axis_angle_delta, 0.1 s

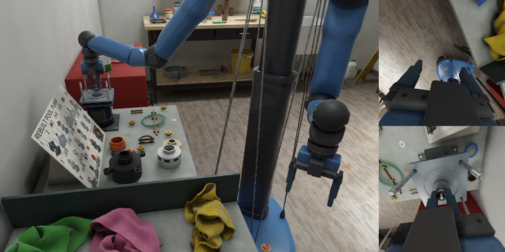R 197 -746 202, -7 -6 -100, 65 -76 0, 23. L 409 265 193, 12 2 -99, 0 -100 -2, 94. Base. Camera 1057 275 724, -74 -44 -50, -51 86 1

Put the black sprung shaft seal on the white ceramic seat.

right position: 0.0 0.0 -0.8; rotation: 0.93 0.37 0.00 0.1; gripper: 1.7
left position: 0.0 0.0 0.0
base: 0.0 0.0 0.0
